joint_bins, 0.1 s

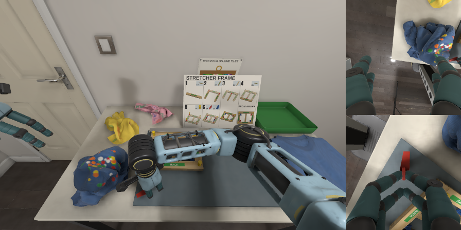R joints 70 12 -84 111 71 -98 71, 319 42 859, 0 1 -100, 90 44 1, 0, tips 19 -7 131, 19 9 132, -19 5 130, -19 -5 130. L joints 118 77 -91 107 -76 113 -57, 399 373 1082, 0 0 -100, 0 -100 0, 112, tips 19 66 131, 19 -66 131, -19 -66 131, -19 66 131. Torso joints 649. Base. Camera 136 -10 1357, 74 -11 -66, -14 -99 0

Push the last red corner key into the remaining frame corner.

131 129 131 122 132 128 109 0 128 128 128 128 128 128 128 128 128 128 128 128 128 128 128 128 128 128 128 255 128 128 128 128 128 128 128 128 128 128 128 128 128 128 128 128
